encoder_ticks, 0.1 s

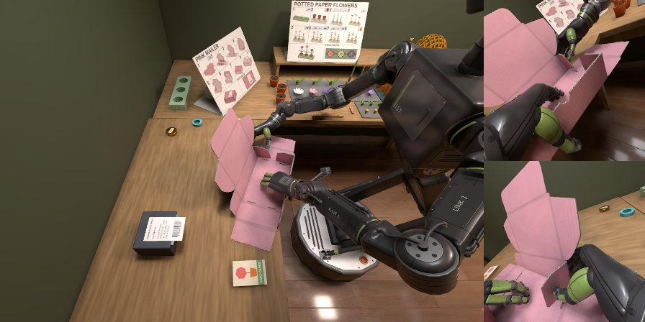R joints 17 29 -26 94 61 -36 41, 533 -89 831, 9 86 -50, 99 -12 -3, 46, tips 15 16 125, 21 78 126, 4 75 126, -12 77 122, -28 79 109. L joints 76 44 -111 104 46 -20 43, 454 74 790, 0 -20 -98, -69 71 -15, 96, tips 16 8 123, 21 -106 124, 4 -106 126, -13 -107 122, -28 -104 102. Torso joints 406. Base. Camera 619 548 1533, -2 -63 -77, -100 0 2
2245,2375,1750,3117,2743,1638,2520,46,15,16,125,21,78,126,4,75,126,-12,77,122,-28,79,109,2915,2551,785,3233,2574,1824,2534,96,16,8,123,21,-106,124,4,-106,126,-13,-107,122,-28,-104,102,406,0,0,2048

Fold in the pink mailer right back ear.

2219,2330,1766,3120,2690,1673,2566,39,15,23,125,21,79,126,4,70,126,-12,71,122,-28,72,109,2932,2531,751,3214,2620,1817,2522,84,15,8,123,22,-105,125,3,-94,128,-13,-107,122,-28,-104,102,406,0,0,2048
